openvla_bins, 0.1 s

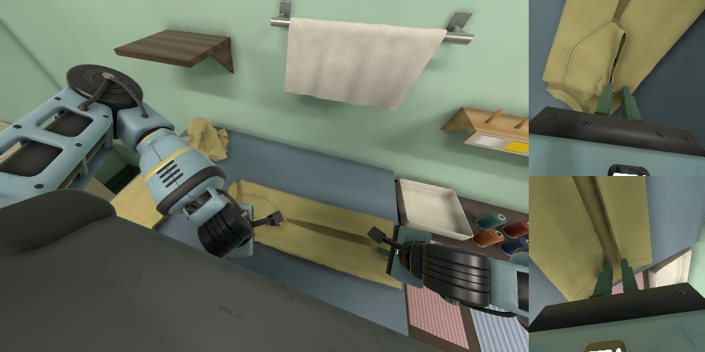R 324 188 473, 16 20 97, 30 -94 14, 16. L -38 152 500, 13 29 95, 4 95 -30, 16. Base. Head 20 52. Camera 516, 0 -62 -78

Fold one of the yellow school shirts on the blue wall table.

127 129 125 122 126 129 38 127 128 126 121 126 130 38 128 128 128 128 128
